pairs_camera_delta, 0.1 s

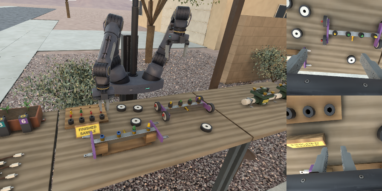R -217 71 904, -6 88 47, 93 -12 35, 26. L 193 -239 966, -6 88 47, 93 -11 34, 110. Base. Camera 641, 6 -88 -47

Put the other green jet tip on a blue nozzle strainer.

R: position x=-43 y=-11 z=+26 rotation rx=+0.1 ry=+0.0 rz=+0.2 | L: position x=+0 y=+0 z=+0 rotation rx=-0.1 ry=+0.0 rz=+0.0 | base forward=+0 left=+0 turn_left=+0.0
